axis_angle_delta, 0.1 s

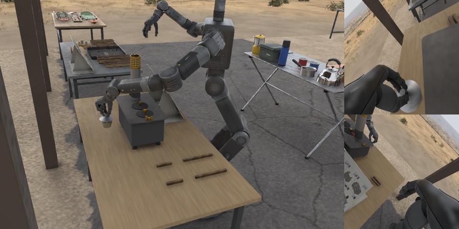R 450 -340 441, 0 0 -100, 71 71 0, 70, tips 15 4 124, 24 90 126, 6 89 126, -10 40 66, -21 40 59. L 570 355 129, 0 0 -100, -86 52 0, 9, tips 16 -34 124, 23 -58 125, 5 -59 125, -10 -42 56, -22 -42 51. Base. Camera 52 1752 883, 9 -89 -45, -99 -13 4

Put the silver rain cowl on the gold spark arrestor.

right position: -0.1 0.0 0.0; gripper: 7.0; thumb: 0.0 0.0 0.0; index: 0.0 -0.1 0.0; middle: 0.0 -0.1 0.0; ring: 0.0 0.0 0.0; little: 0.0 0.0 -0.1
left position: -0.7 -0.4 5.3; rotation: 0.00 0.03 -1.00 2.0; gripper: 0.0; thumb: 0.1 -1.5 -0.5; index: -0.2 0.8 -0.3; middle: 0.0 0.8 -0.3; ring: 0.0 -0.2 -0.1; little: 0.1 0.0 0.0
base: 0.0 0.0 0.0
